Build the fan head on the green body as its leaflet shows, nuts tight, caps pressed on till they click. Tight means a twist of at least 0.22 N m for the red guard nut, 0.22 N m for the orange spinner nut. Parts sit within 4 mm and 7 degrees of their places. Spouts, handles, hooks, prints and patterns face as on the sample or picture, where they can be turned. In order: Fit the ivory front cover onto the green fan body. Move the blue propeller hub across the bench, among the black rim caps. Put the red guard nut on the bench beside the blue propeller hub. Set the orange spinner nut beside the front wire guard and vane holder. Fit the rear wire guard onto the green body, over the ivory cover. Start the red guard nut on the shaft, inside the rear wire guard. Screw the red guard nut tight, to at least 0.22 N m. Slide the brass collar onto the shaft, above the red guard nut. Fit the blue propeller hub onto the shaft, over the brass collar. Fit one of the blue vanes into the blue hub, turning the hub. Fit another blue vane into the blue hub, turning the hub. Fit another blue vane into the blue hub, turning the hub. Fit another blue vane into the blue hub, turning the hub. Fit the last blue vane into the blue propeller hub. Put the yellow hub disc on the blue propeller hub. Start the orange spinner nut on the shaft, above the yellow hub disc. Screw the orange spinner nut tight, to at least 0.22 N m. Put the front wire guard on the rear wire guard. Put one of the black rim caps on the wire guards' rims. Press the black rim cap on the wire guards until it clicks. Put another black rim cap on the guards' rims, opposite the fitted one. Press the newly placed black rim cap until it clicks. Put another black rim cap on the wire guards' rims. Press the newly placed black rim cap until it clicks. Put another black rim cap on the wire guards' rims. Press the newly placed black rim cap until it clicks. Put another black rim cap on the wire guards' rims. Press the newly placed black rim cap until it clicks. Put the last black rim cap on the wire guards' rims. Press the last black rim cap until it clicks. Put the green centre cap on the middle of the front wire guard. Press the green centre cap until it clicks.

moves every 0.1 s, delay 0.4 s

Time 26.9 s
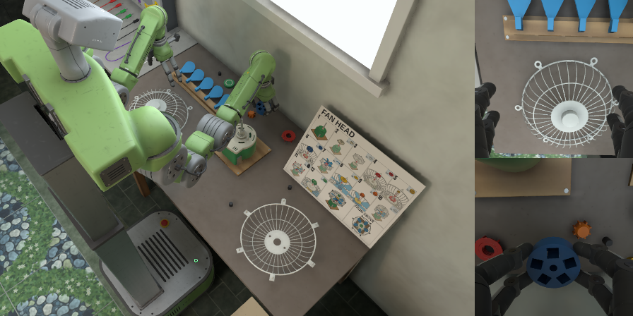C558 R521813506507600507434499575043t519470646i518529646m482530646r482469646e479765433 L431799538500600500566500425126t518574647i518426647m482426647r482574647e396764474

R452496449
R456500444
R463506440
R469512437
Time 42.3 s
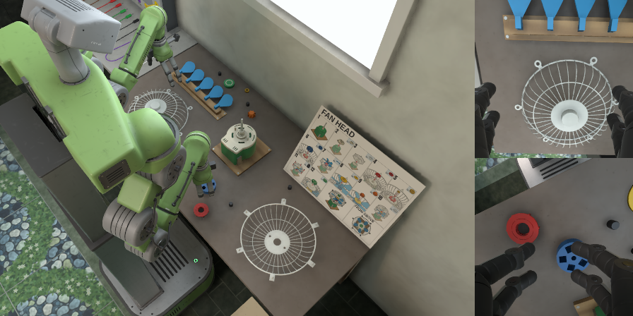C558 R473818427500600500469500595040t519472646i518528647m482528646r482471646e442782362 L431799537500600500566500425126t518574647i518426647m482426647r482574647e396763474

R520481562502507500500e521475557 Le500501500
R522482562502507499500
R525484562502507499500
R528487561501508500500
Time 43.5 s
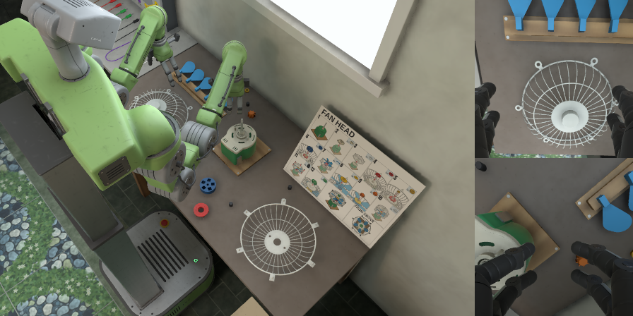C558 R504803502499600499499501600040t519472646i518528647m482528646r482471646e475762435 L431799538500600500566500425126t518574647i518426647m482426647r482574647e396764474

R516539505503502499500
R507528500
R503515498
R501506498
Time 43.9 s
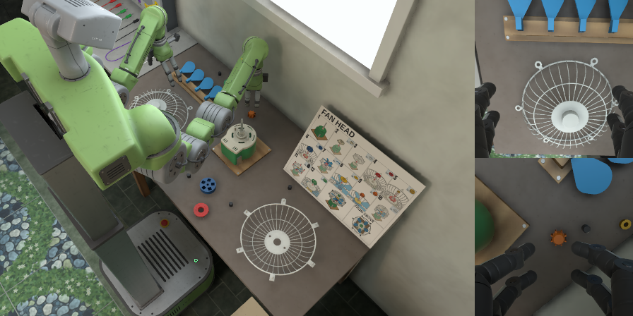C558 R519816514499600498506502600040t519472646i518528647m482528646r482471646e484758446 L431799538500600500566500425126t518574647i518426647m482426647r482574647e396764474

hold
hold
hold
hold
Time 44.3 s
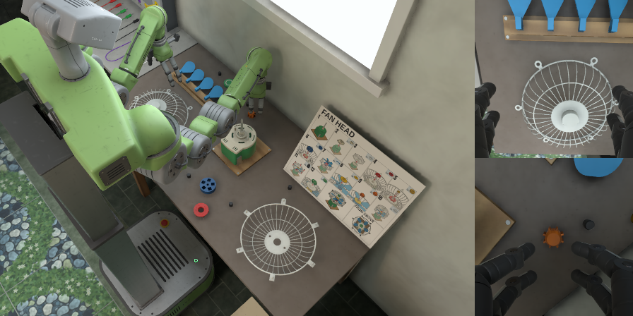C558 R521824515500600500507500600040t519472646i518528647m482528646r482471646e485760446 L430799538500600500566500425126t518574647i518426647m482426647r482574647e396764474

hold
R500499498
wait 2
R500509498
R500518498500501500500
R500524498
R500522499
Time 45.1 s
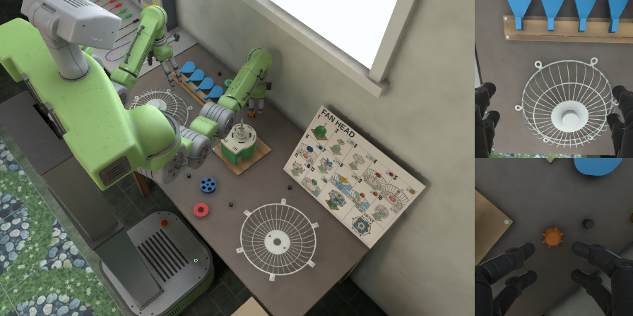C558 R521824515500600500507500600040t519472646i518528647m482528646r482471646e485760446 L431799538500600500566500425126t518574647i518426647m482426647r482574647e396764474

R500519498
R500513498
R500507498
hold
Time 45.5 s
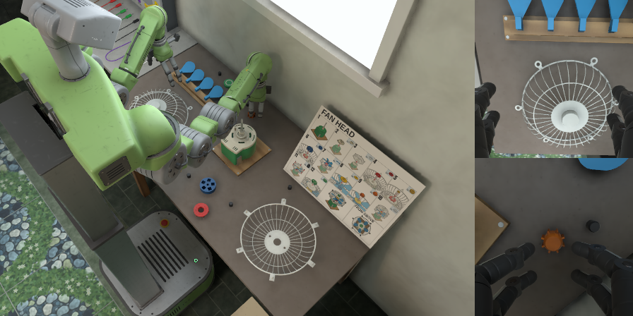C558 R521832515500600500508500600040t519472646i518528647m482528646r482471646e486760446 L431799538500600500566500425126t518574647i518426647m482426647r482574647e396764474

hold
hold
Rt500505500i500495500m500495500r500505500
Rt500511500i500489500m500489500r500510500
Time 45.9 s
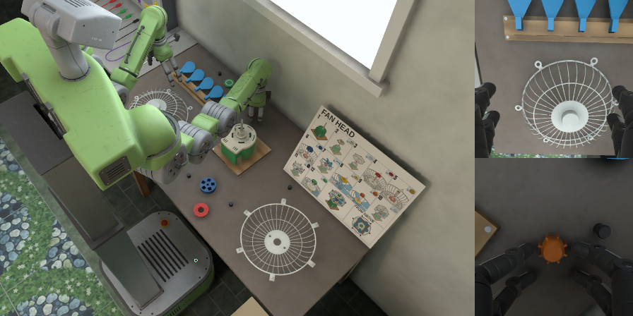C558 R521837515500600500508500600040t519472646i518528647m482528646r482471646e486760447 L431799538500600500566500425126t518574647i518426647m482426647r482574647e396764474

Rt500511500r500511500
Rt500502499i500496499m500496499r500504499
Rt500504498i500491497m500494498r500506498
Rt500508496i500486494m500491496r500509496
Ri500488496r500508497
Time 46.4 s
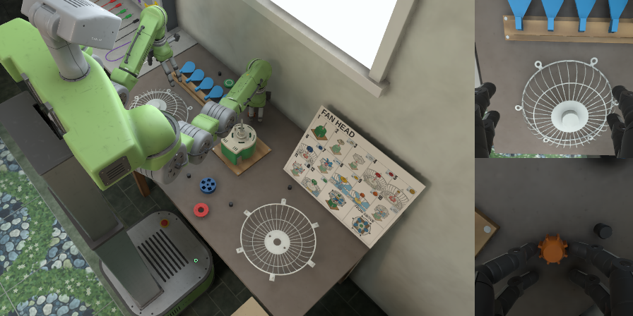C558 R521837514500600500508500600027t519479647i518522647m482521646r482478646e486760447 L431799538500600500566500425126t518574647i518426647m482426647r482574647e396764474

Rt500510497i500488496m500493498r500507498
hold
Rm500498500r500502500
Ri500487496
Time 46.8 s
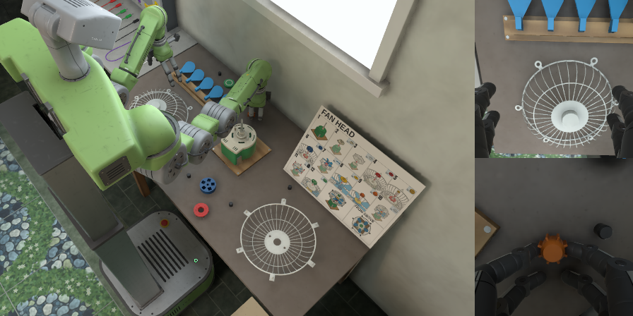C558 R521837514500600500508500600023t519479646i518519646m482512643r482487643e486760447 L431799538500600500566500425126t518574647i518426647m482426647r482574647e396764474

R500496498
R499491498
R497482498500499500500
R494471498500497500500
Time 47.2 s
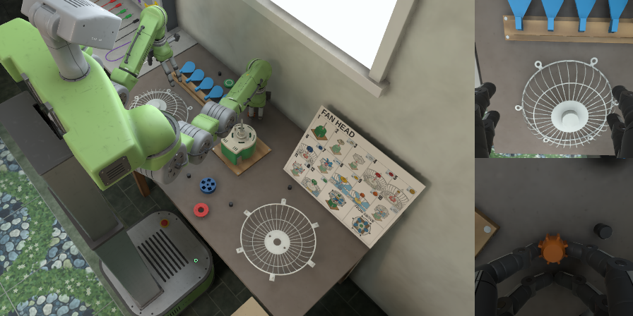C558 R521837514500600500508500600023t519480646i518519646m482508642r482491642e486760447 L431799538500600500566500425126t518574647i518426647m482426647r482574647e396764474

R483466496500491500500
R467465493500483500500
R453472490499475500500
R447481489499470499500
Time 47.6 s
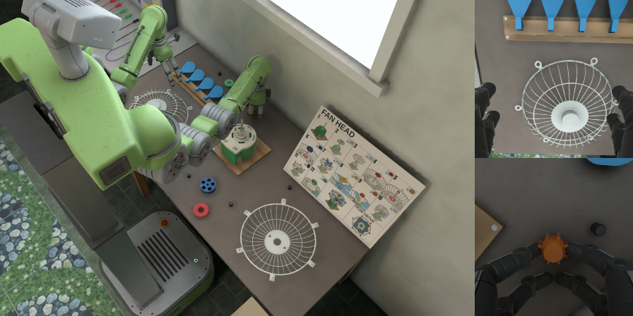C558 R520830514500600500506500600023t519480646i518519646m482508642r482491642e485762445 L431799538500600500566500425126t518574647i518426647m482426647r482574647e396764474

R445490489499467500500
R444496489499466500500
R444502489499466500500
R444509489499467500500
